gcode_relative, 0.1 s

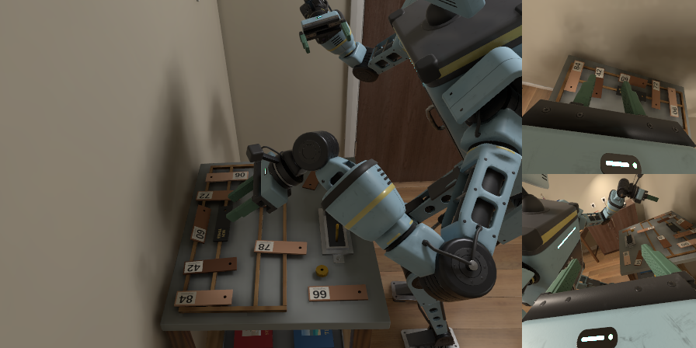R 370 -215 271, -14 98 -15, 98 11 -19, 110. L 600 365 177, 79 1 -61, 4 -100 3, 46. Base. Camera 467 990 754, 9 -78 -62, -100 -5 -9

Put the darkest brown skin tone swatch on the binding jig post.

T2 G91 G1 X0.0 Y4.4 Z-9.4 A0.4 B0.8 C0.8 S46.2
